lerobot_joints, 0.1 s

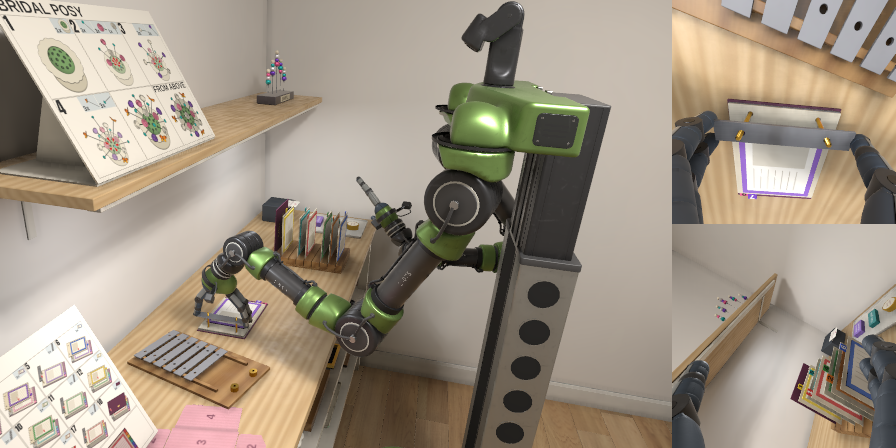R joints -11 -49 140 -146 -53 -93, 318 -352 293, 59 -79 17, -35 -43 -83, 126, tips 0 -81 142, 12 79 144, -12 79 143. L joints -16 21 93 -5 -73 -161, 631 50 51, 1 -14 -99, 100 0 1, 126, tips 0 73 145, 12 -70 146, -12 -70 147. Torso joints 564. Base. Camera 155 1094 760, 17 -92 -36, -98 -20 6
{"right_j1.pos": -10.6, "right_j2.pos": -49.4, "right_j3.pos": 139.7, "right_j4.pos": -146.0, "right_j5.pos": -52.7, "right_j6.pos": -93.3, "right_grip.pos": 100, "right_thumb_x.pos": 0.0, "right_thumb_y.pos": -80.8, "right_thumb_z.pos": 142.2, "right_index_x.pos": 11.5, "right_index_y.pos": 79.2, "right_index_z.pos": 143.8, "right_middle_x.pos": -11.5, "right_middle_y.pos": 79.2, "right_middle_z.pos": 143.5, "left_j1.pos": -16.2, "left_j2.pos": 20.9, "left_j3.pos": 92.9, "left_j4.pos": -4.8, "left_j5.pos": -72.8, "left_j6.pos": -161.0, "left_grip.pos": 100, "left_thumb_x.pos": 0.0, "left_thumb_y.pos": 72.7, "left_thumb_z.pos": 145.4, "left_index_x.pos": 11.5, "left_index_y.pos": -69.9, "left_index_z.pos": 145.9, "left_middle_x.pos": -11.5, "left_middle_y.pos": -70.4, "left_middle_z.pos": 147.1, "t1.pos": 563.7, "forward.pos": 0.0, "left.pos": 0.0, "turn_left.pos": 0.0}

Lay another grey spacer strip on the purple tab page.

{"right_j1.pos": -10.6, "right_j2.pos": -49.4, "right_j3.pos": 139.7, "right_j4.pos": -146.0, "right_j5.pos": -52.7, "right_j6.pos": -93.3, "right_grip.pos": 100, "right_thumb_x.pos": 0.0, "right_thumb_y.pos": -80.8, "right_thumb_z.pos": 142.2, "right_index_x.pos": 11.5, "right_index_y.pos": 80.0, "right_index_z.pos": 143.4, "right_middle_x.pos": -11.5, "right_middle_y.pos": 79.9, "right_middle_z.pos": 143.4, "left_j1.pos": -16.2, "left_j2.pos": 20.7, "left_j3.pos": 92.9, "left_j4.pos": -4.7, "left_j5.pos": -72.7, "left_j6.pos": -161.0, "left_grip.pos": 88, "left_thumb_x.pos": 0.0, "left_thumb_y.pos": 64.5, "left_thumb_z.pos": 148.8, "left_index_x.pos": 11.5, "left_index_y.pos": -59.7, "left_index_z.pos": 148.5, "left_middle_x.pos": -11.5, "left_middle_y.pos": -65.6, "left_middle_z.pos": 148.7, "t1.pos": 563.6, "forward.pos": 0.0, "left.pos": -0.1, "turn_left.pos": 0.0}
